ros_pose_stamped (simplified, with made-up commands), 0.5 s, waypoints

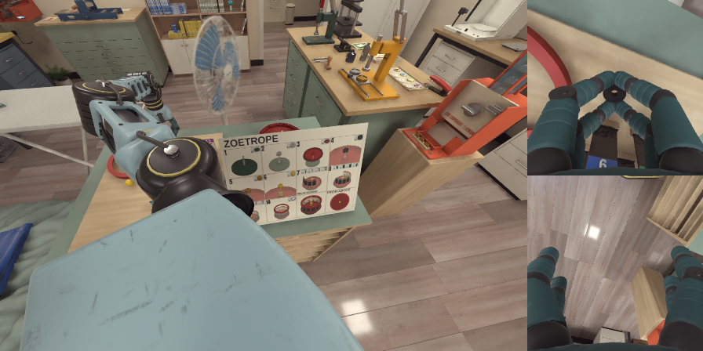R 418 -214 311, 0 0 -100, 0 100 0, 112, tips 19 -66 131, 19 66 131, -19 66 131, -19 -66 131. L 55 785 64, 0 0 -100, 100 -3 0, 0, tips 18 5 131, 19 -7 131, -19 -6 131, -19 6 131. Base. Head 59 54. Camera 90 65 579, 31 50 -81, 85 -52 0
right_pose: {position: {x: 0.4178, y: -0.2145, z: 0.3108}, orientation: {x: 0.000, y: -1.000, z: 0.001, w: 0.001}}
right_gripper: {position: 0.1117}
right_thumb: {thumb_x: 0.0186, thumb_y: -0.0659, thumb_z: 0.1312}
right_index: {index_x: 0.0186, index_y: 0.0657, index_z: 0.1312}
right_middle: {middle_x: -0.0186, middle_y: 0.0657, middle_z: 0.1312}
right_ring: {ring_x: -0.0186, ring_y: -0.0657, ring_z: 0.1312}
left_pose: {position: {x: 0.0550, y: 0.7855, z: 0.0637}, orientation: {x: -0.718, y: -0.696, z: -0.001, w: 0.001}}
left_gripper: {position: 0.0000}
left_thumb: {thumb_x: 0.0183, thumb_y: 0.0048, thumb_z: 0.1315}
left_index: {index_x: 0.0186, index_y: -0.0068, index_z: 0.1313}
left_middle: {middle_x: -0.0186, middle_y: -0.0064, middle_z: 0.1307}
left_ring: {ring_x: -0.0186, ring_y: 0.0057, ring_z: 0.1307}
base: {forward: 0.0000, left: 0.0000, turn_left: 0.000}
head: {pan: 1.023, tilt: 0.942}

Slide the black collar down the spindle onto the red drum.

right_pose: {position: {x: 0.4177, y: -0.2148, z: 0.3107}, orientation: {x: 0.000, y: -1.000, z: 0.001, w: 0.000}}
left_pose: {position: {x: 0.2103, y: 0.6829, z: 0.0933}, orientation: {x: -0.863, y: -0.505, z: -0.001, w: -0.001}}
left_thumb: {thumb_x: 0.0183, thumb_y: -0.0016, thumb_z: 0.1288}
left_index: {index_x: 0.0186, index_y: 0.0027, index_z: 0.1277}
left_middle: {middle_x: -0.0186, middle_y: 0.0016, middle_z: 0.1274}
left_ring: {ring_x: -0.0186, ring_y: -0.0021, ring_z: 0.1274}
base: {forward: 0.0001, left: -0.0001, turn_left: 0.000}
head: {pan: 1.021, tilt: 0.941}
